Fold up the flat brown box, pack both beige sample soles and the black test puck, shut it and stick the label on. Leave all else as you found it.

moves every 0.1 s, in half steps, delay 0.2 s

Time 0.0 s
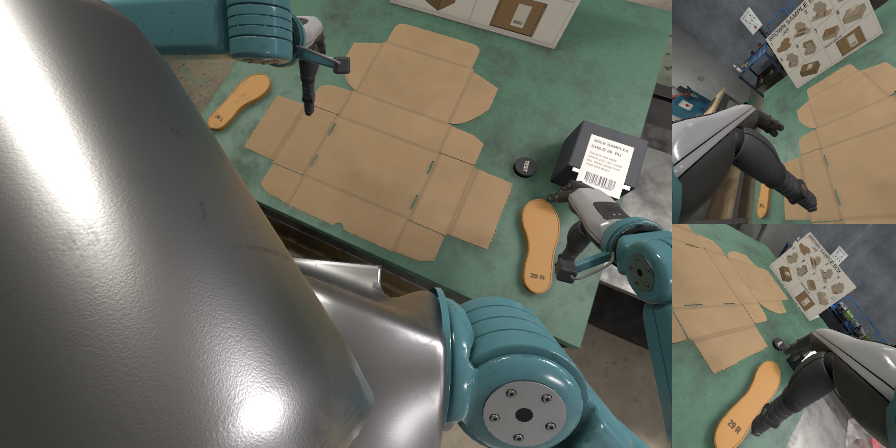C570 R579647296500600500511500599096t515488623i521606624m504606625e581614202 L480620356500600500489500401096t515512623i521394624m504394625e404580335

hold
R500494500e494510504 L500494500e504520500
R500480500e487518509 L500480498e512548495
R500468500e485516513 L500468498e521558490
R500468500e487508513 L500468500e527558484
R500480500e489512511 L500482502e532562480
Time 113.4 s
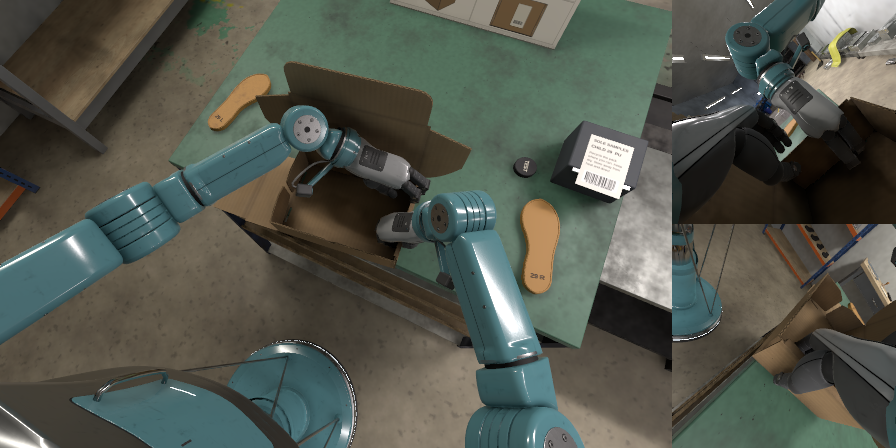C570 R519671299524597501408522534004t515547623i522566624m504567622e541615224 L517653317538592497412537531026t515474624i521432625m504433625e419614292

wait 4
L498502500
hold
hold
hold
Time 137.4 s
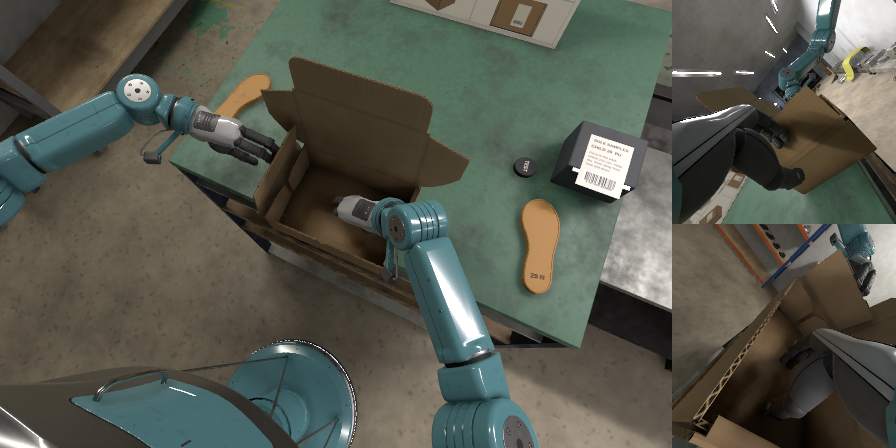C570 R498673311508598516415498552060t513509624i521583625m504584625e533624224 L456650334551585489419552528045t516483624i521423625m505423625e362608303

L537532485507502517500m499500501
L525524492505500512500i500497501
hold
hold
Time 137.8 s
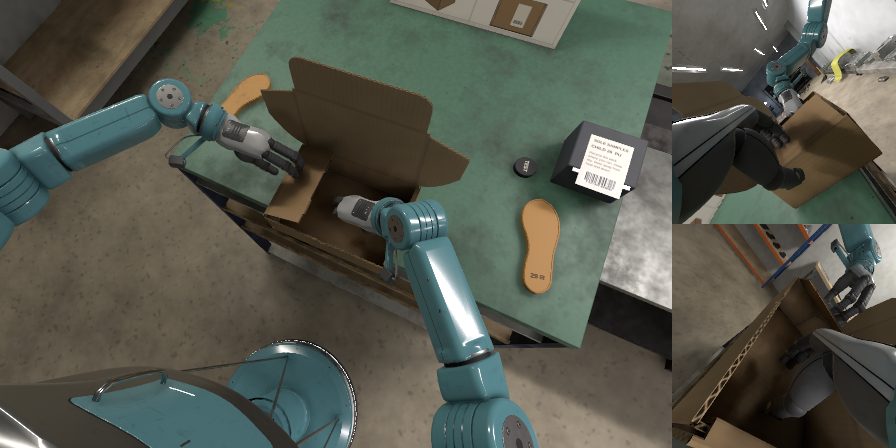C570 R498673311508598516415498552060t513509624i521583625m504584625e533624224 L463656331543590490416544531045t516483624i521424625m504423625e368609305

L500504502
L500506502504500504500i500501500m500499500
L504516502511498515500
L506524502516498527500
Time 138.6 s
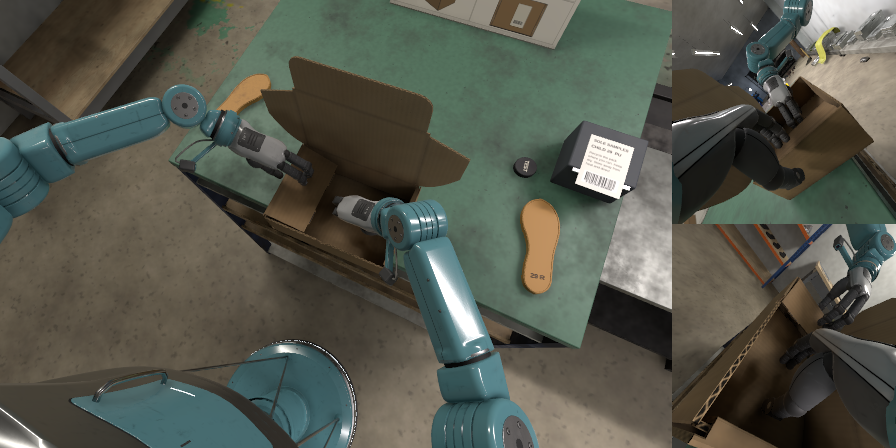C570 R498673311508598516415498552060t513509624i521583625m504584625e533624224 L463660332526597502409524535046t516483624i521422626m504422625e372602308

L493528510506504523500
L487524509501502510500m500501500
L487516507
hold
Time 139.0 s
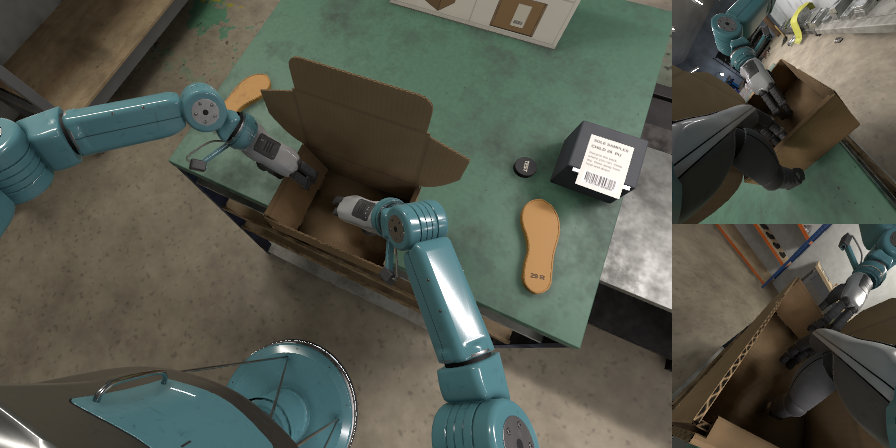C570 R498673311508598516415498552059t513509624i521583625m504584625e533624224 L462665333508599508408505538046t516483624i521422625m504422625e377599310

Li500502501
Lm500502501
L500506502t500497500i500500501m500501500
L502510502500500498500t500496501m501500500
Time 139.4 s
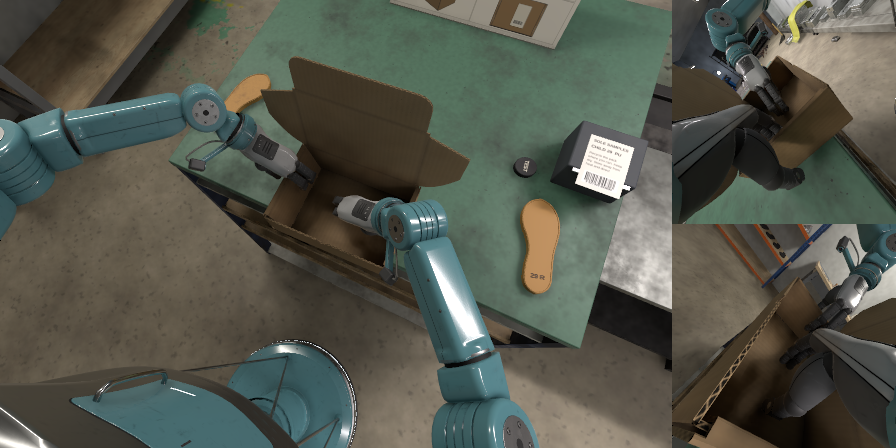C570 R498673311508598516415498552059t513509624i521583625m504584625e533624224 L461666333508599508408504538047t516483624i521422626m504422625e377599310

L504514500500502496500i500500499m500500499
L506514498498502494500t499496500i500500499
L506514498499502492500t499495500
L502516500499504490500m500500501
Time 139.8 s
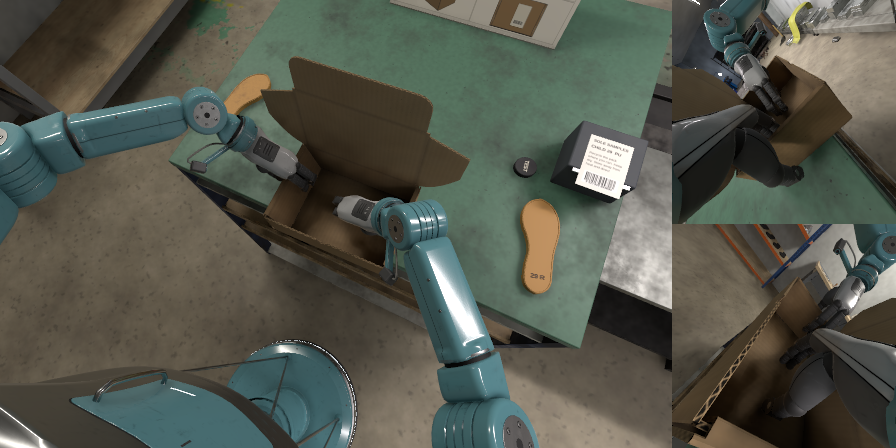C570 R498673311508598516415498552059t513509624i521583625m504584625e533624224 L462668333511599508408507539043t515479625i521421625m504421625e377601309

L500512502501504490500t500496500
L500510500499502492500t500496500
L500506500t500496500i500500501
L498504502498500498500t500496499m500500499
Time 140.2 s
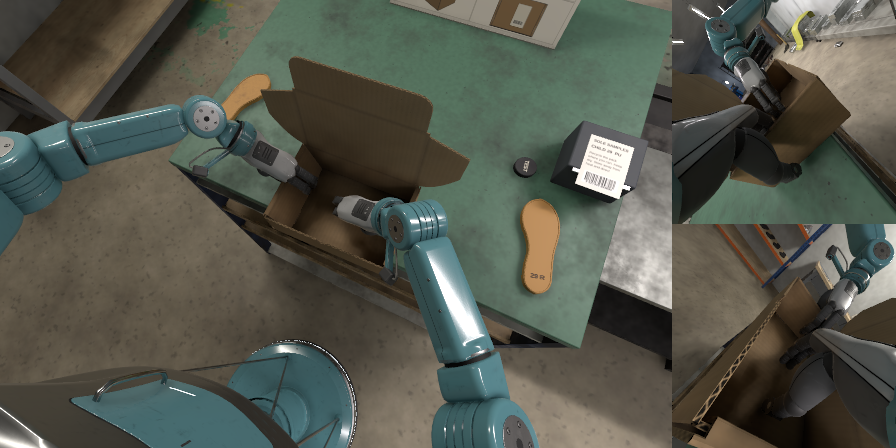C570 R498673311508598516415498552059t513509624i521583625m504584625e533624224 L463670333518598507410513541039t515474625i521420625m504420626e376605308

L498502502t500496500
L498504502498500498500
Lt500498500i500500499
Lt500497500m500501500
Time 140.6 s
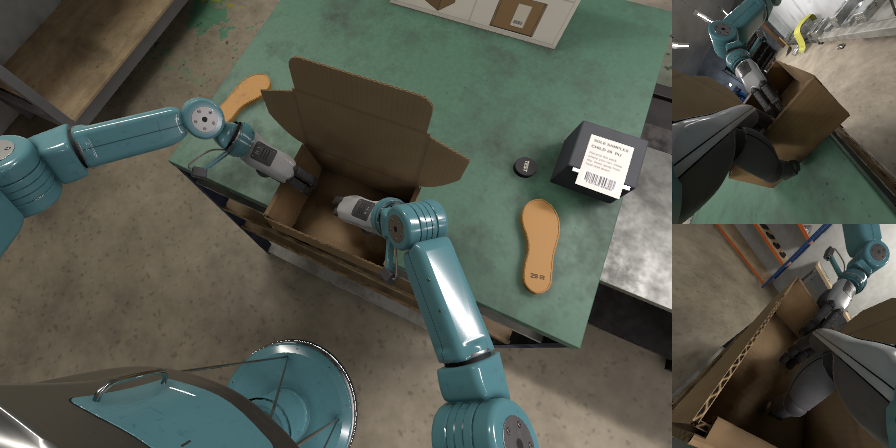C570 R498673311508598516415498552059t513509624i521583625m504584625e533624224 L462670332519598506410515541036t515470624i521419626m504419625e375606307

L500502502500500500500m500501500
Lm500501500
Lt500497500m500501500
hold
Lt500497500m500501500
Lt500497500
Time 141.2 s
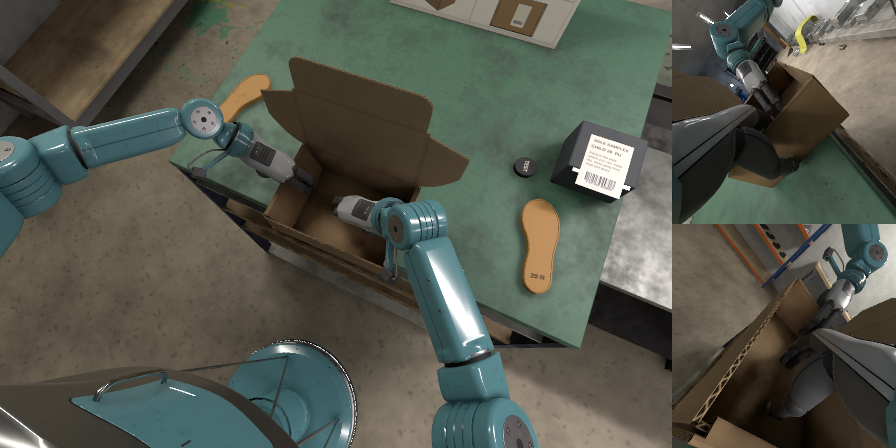C570 R498673311508598516415498552059t513509624i521583625m504584625e533624224 L462670332520598506410516541032t515466624i521418625m504419625e375606307

hold
Lt500494498i500505500m500503500
Lt502482492i500514498m500508498
Lt503471485i499522496m501512497
Lt504471485i499520496m501511497
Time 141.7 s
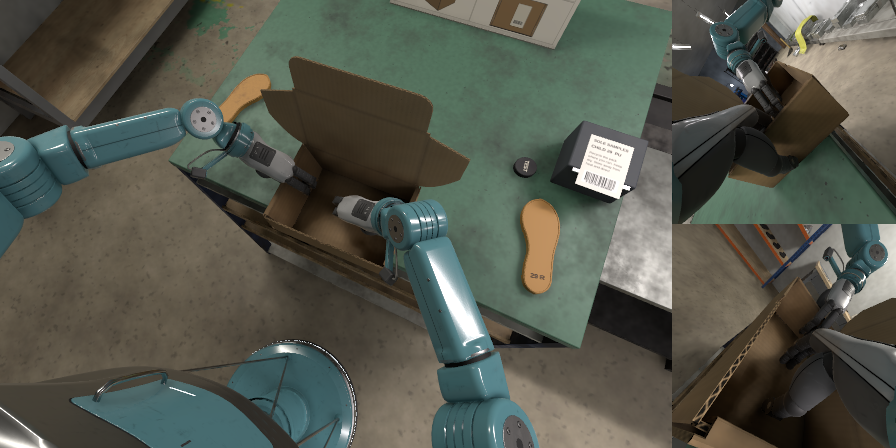C570 R498673311508598516415498552060t513509624i521583625m504584625e533624224 L462670332520598506410516541029t515463624i521419625m504420625e375606307

Lt504472486i499519496m500510498
hold
hold
hold
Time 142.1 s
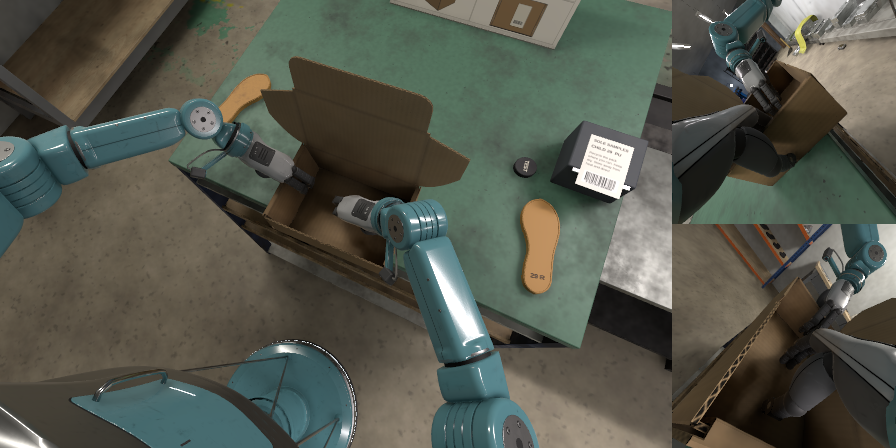C570 R498673311508598516415498552060t513509624i521583625m504584625e533624224 L462670333520598506410516541020t515460623i521425625m504424624e375606307

hold
L504498502498500496500
L502498502497500492500
L502498502497500492500
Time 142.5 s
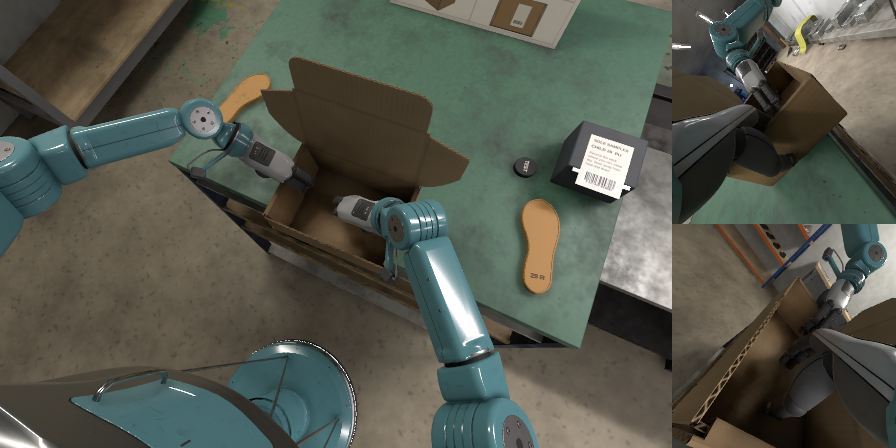C570 R498673311508598516415498552060t513509624i521583625m504584625e533624224 L462670333520598506410516541020t515460623i521425625m504425624e374606307

L502496502497500492500
L504496500496500494500t504472486i500518496m501509498
hold
hold
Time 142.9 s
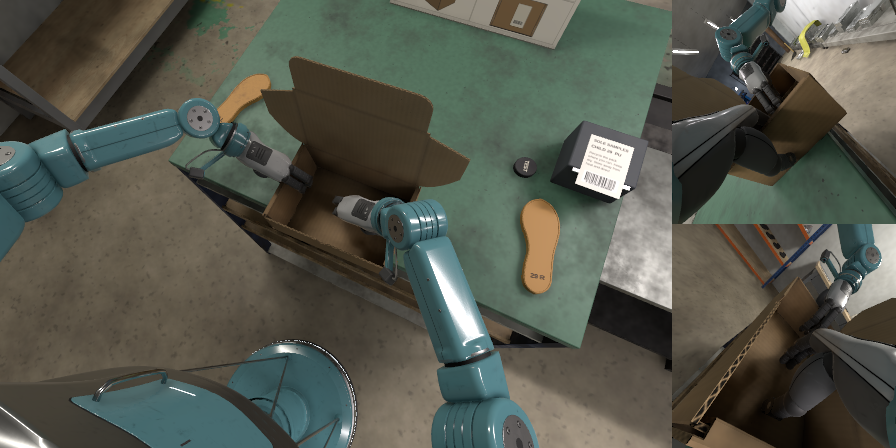C570 R498673311508598516415498552060t513509624i521583625m504584625e533624224 L461671333525597504411521541016t515458622i521427624m504427624e373608306

hold
Lt504473486
hold
hold
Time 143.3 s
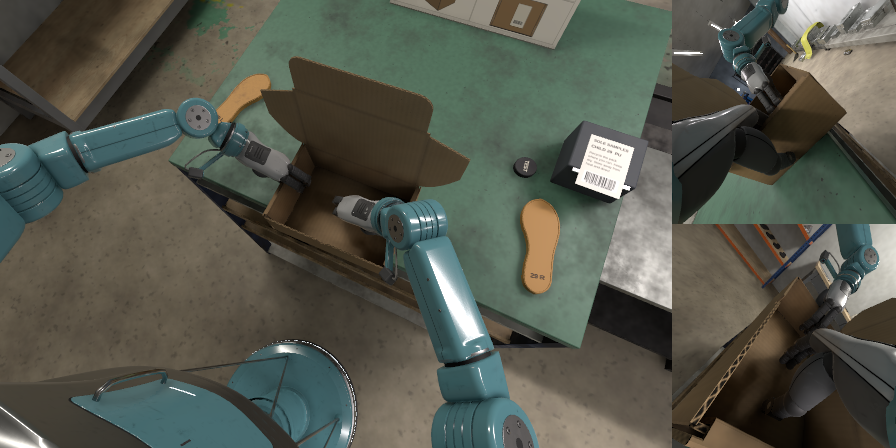C570 R498673311508598516415498552060t513509624i521583625m504584625e533624224 L461670333526597503411522540012t516457623i521430624m504429624e373608306

hold
hold
hold
L506496498
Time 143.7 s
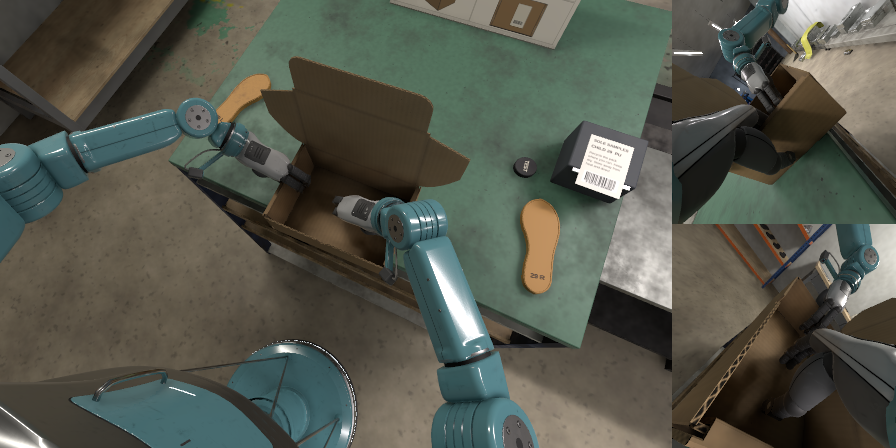C570 R498673311508598516415498552060t513509624i521583625m504584625e533624224 L461671333526597503411522540012t516456623i521430624m505429624e373608306

L506496498498500496500
L506496498t504472486i499516496m500508498
L506496498498500496500
L506496498498500496500
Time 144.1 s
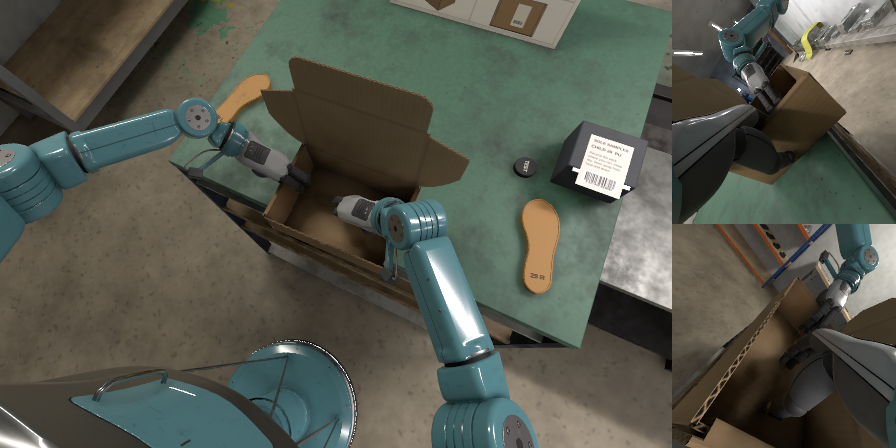C570 R498673311508598516415498552060t513509624i521583625m504584625e533624224 L461671333527596503411523540011t516456622i521431624m505429624e373609306

L506496498498502496500t504472485i499515495m500507498
L506496498498502496500
hold
hold
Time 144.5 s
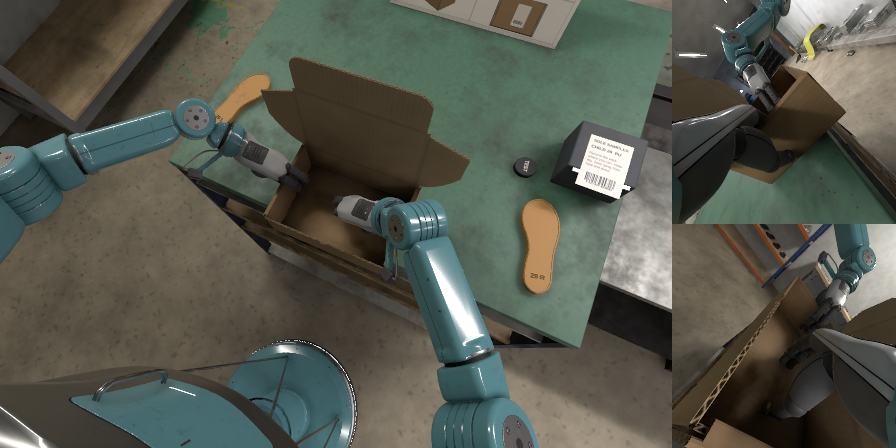C570 R498673311508598516415498552060t513509624i521583625m504584625e533624224 L460671333528596503412525540006t516454623i520434624m504433624e373609305

hold
hold
hold
hold
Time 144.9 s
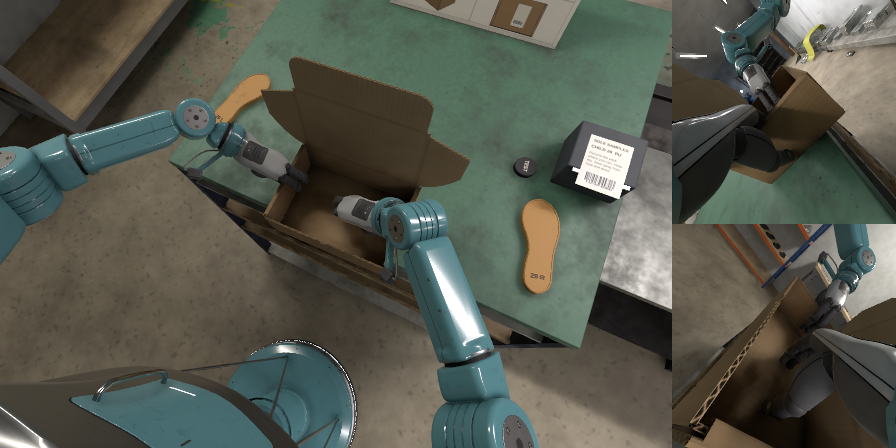C570 R498673311508598516415498552060t513509624i521583625m504584625e533624224 L460671333528596503412525540005t515454623i520435623m504434623e372609305

L510496499504500506500
L512498497507500517500
L514498495508502521500e521466516
L514500495510502523500
L514502495510500525500
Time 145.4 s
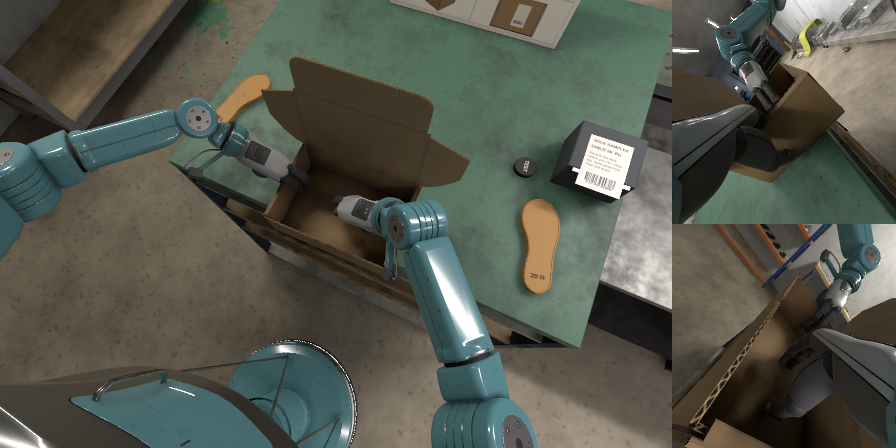C570 R498673311508598516415498552060t513508624i521582625m504584625e533624224 L461671333520598506410516541004t515454622i520435623m504434623e375605307

L515504493510500523500
L512504495507500515500
Lt503472485i500511497
hold
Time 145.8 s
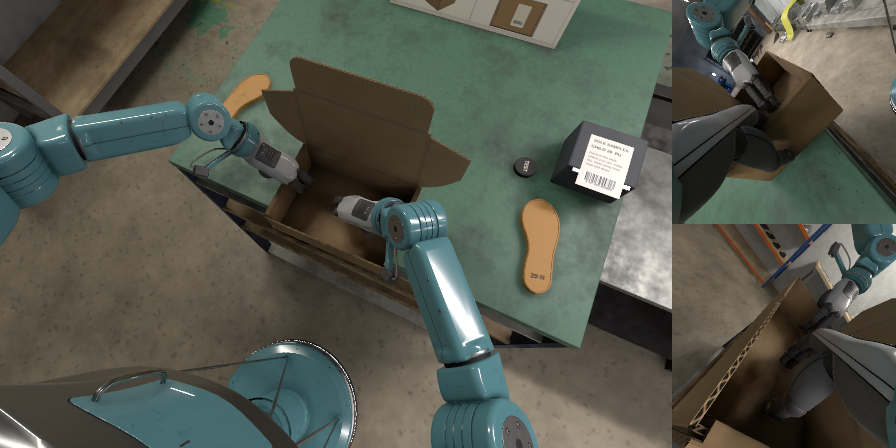C570 R498673311508598516415498552060t513508624i521582625m504584625e533624224 L461670333504599514409498541004t516454623i520436623m504435623e379599310

hold
Lt502485493i500506498m500502499
Lt500500499i500501500m500501500
L508504497t500501500i500499500m500499500
Lt500500499i500498500m500498500
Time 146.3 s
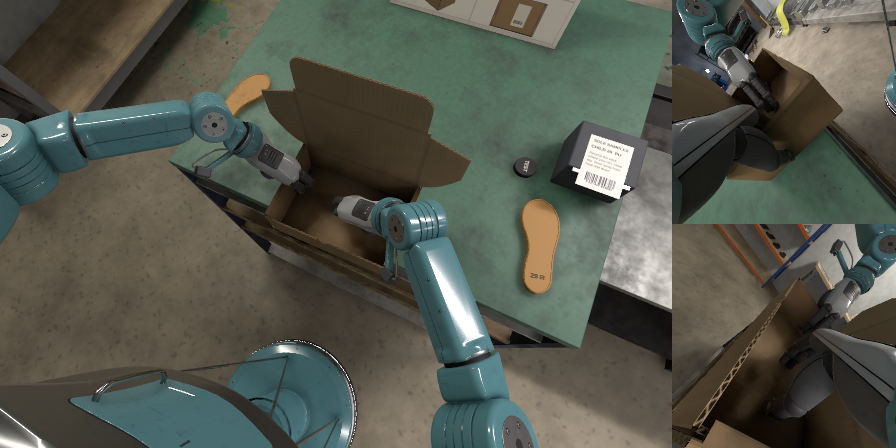C570 R498673311508598516415498552060t513508624i521582625m504584625e533624224 L461670333503599514409497541006t515456623i520436623m504435623e379599310

Lt500500499i500497500m500496500
Lt500500499i500497500m500496500
Lt500512500i500491501m500492501
Lt501519500i500492502m500493502
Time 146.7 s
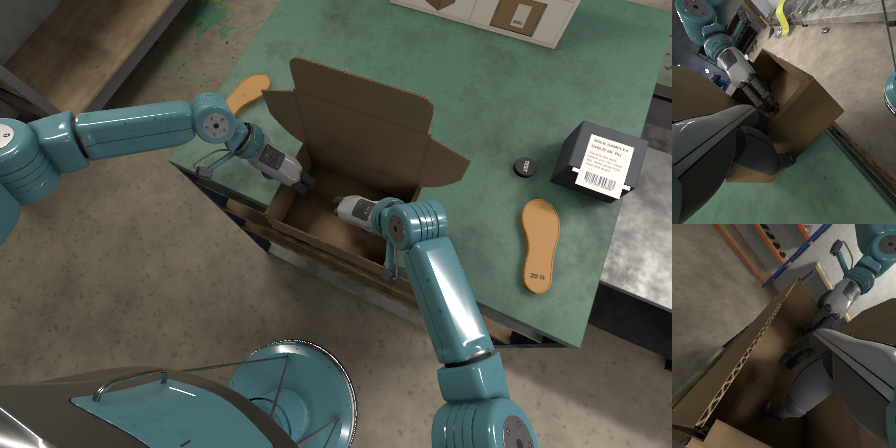C570 R498673311508598516415498552060t513508624i521583625m504584625e533624224 L462671333503599514409497541012t515460623i520433623m504432623e379599310

Lt501520500i501494502m500496502
Lt500510501i501499501m500500501
L502488502t500502501i501502501m500503501
L502464502i500503500m500504500
